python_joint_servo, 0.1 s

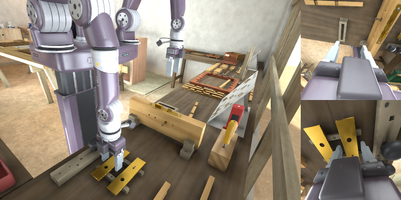R joints 2 39 78 61 -14 3 103, 332 -203 28, 0 -1 -100, -100 1 0, 60. L joints 11 16 21 130 0 12 -12, 321 240 277, 1 0 -100, -1 -100 0, 68. Torso joints 856. Base. Camera 655 -482 504, -48 75 -45, 82 56 7
right.servo_j([0.043, 0.674, 1.364, 1.060, -0.250, 0.044, 1.790])
right.gripper.move(0.060)
left.servo_j([0.193, 0.281, 0.365, 2.271, -0.003, 0.211, -0.202])
left.gripper.move(0.068)
torso.move(0.856)
base.move(0.000, 0.000, 0.000)

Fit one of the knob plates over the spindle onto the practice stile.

right.servo_j([0.041, 0.675, 1.362, 1.063, -0.248, 0.045, 1.790])
right.gripper.move(0.020)
